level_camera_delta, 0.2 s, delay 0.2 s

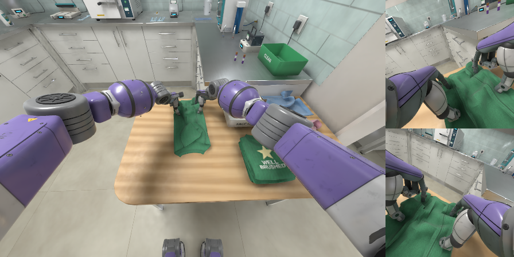R 28 493 545, -24 97 -5, -19 0 98, 39, tips 16 11 124, 16 86 125, 6 44 67, -10 41 60. L -81 493 530, 24 97 2, 9 0 -100, 38, tips 16 -10 125, 15 -83 126, 7 -44 68, -10 -41 60. Base. Head 0 52. Camera 1311, 0 78 62, 100 0 0

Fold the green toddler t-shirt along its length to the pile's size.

R500502494500500500498t499501500i499498500m500500504r500499504 L500501495500500500498t500499500i500501500m500500504r500501504
